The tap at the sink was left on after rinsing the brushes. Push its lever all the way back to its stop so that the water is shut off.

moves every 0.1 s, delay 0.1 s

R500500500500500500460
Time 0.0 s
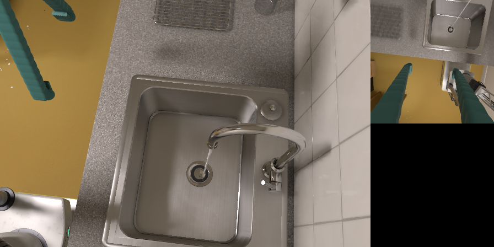C570 R428678360500600500489500401190e364594250

R505503496500500499460
R512507491500499497460
R521512483501498495500
R528516475501497493460
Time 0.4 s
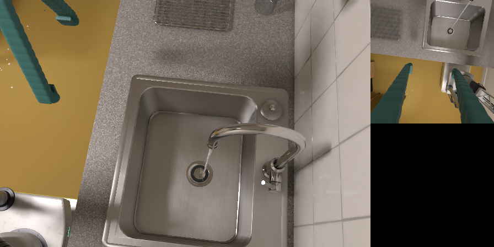C570 R431680357502600500490500400183e363594249

R533517468500497491460
R537519464500496490460
R539519462500496489460
R539518461500496489460
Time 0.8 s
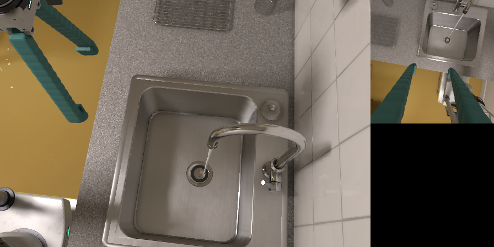C570 R446688344513599502496502400147e358593240

R538517461500496489460
R539517460500497489460
R540516461500497488460
R540516462499496488460
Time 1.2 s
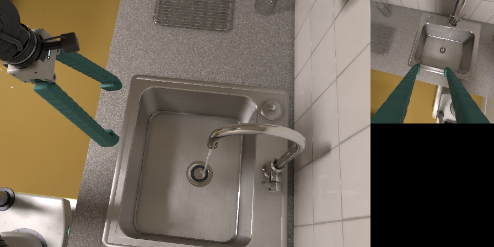C570 R462696327525597505501504400111e349594230

R540515462499496488460
R541516462499497489460
R542516463500497489460
R543516464499497488460
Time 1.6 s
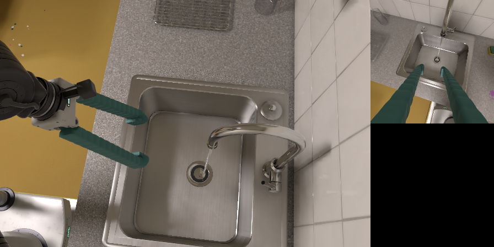C570 R479703312537592507508505400075e340595225

R543514465499497488460
R545515467499497489460
R547515469499497489460
R548515471499497488460
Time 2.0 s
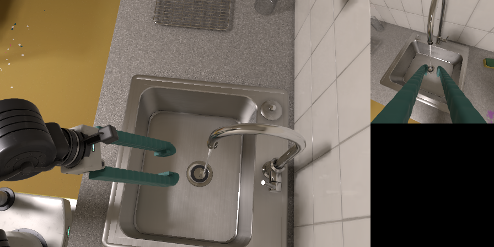C570 R498709298549586511514505401039e335595226

R549515474499497488466
R550515476499497489500
R552515481499497489500
R554514486499498489500
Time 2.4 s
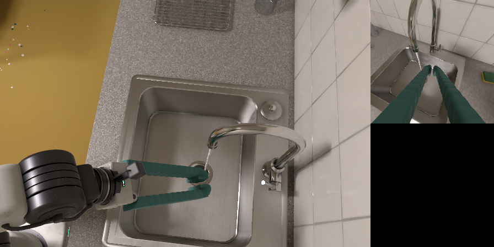C570 R519716287560579515521503402003e338594232

R552513492499498490500
R548510498500499492500
R539507501
R532507504
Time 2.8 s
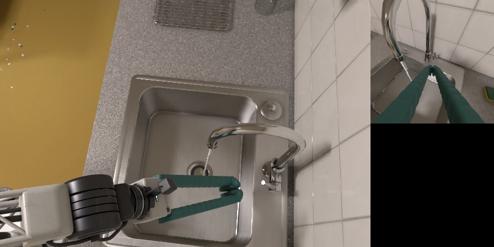C570 R540721285567572517524501403000e352593237

R523504505
R515503504
R508501502
R504500501
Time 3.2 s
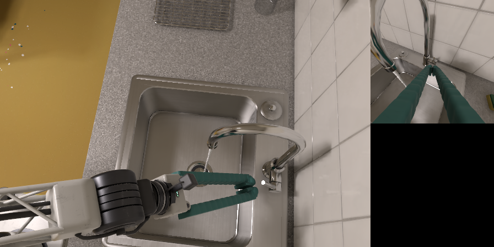C570 R548722287568571517523500403000e363593240

R501499500500499499500
hold
hold
hold
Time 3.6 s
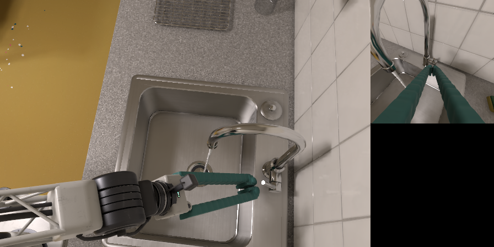C570 R549722287569571517524500403000e363593240

R501499500
R503498500
R505497500
R505497500
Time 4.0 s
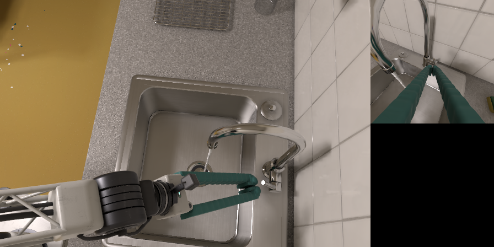C570 R550722287569571517524500403000e364593240

R505498500
R505498499
R505498499
R505498500
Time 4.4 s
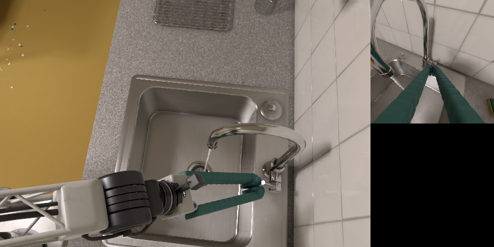C570 R552721287568571517524500403000e365593241

R506498500
R506498499
R505497499
R504497500
